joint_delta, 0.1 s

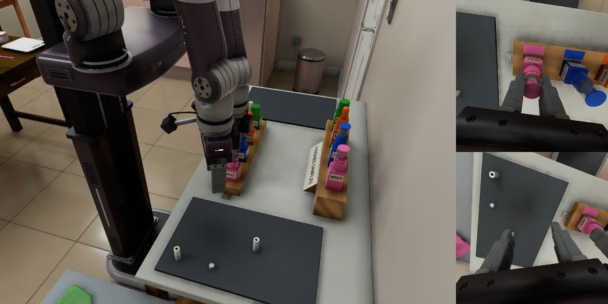R joints 19 17 49 98 -1 16 -45, 355 -291 167, -1 0 -100, -46 89 0, 60. L joints -48 54 17 86 0 23 44, 346 -130 109, 0 0 -100, 7 100 0, 27. Torso joints 892. Base. Camera 524 -780 646, -22 75 -62, 96 29 1

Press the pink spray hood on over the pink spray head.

R501504498495502505497500 L500520502485501495498491 B500500500
